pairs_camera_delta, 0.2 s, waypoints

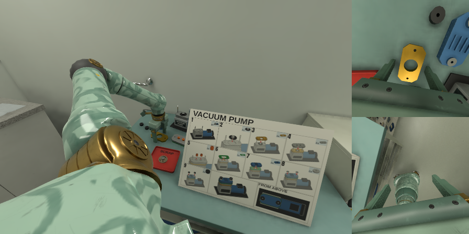R 399 327 106, 0 84 55, 39 50 -77, 110. L -88 105 735, 0 83 55, 50 -48 72, 78. Base. Head 67 33. Camera 1354, 0 -84 -55

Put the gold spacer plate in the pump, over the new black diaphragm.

R: position x=+0 y=+0 z=+0 | L: position x=+0 y=+1 z=+0 | base forward=+0 left=+0 turn_left=+0.0
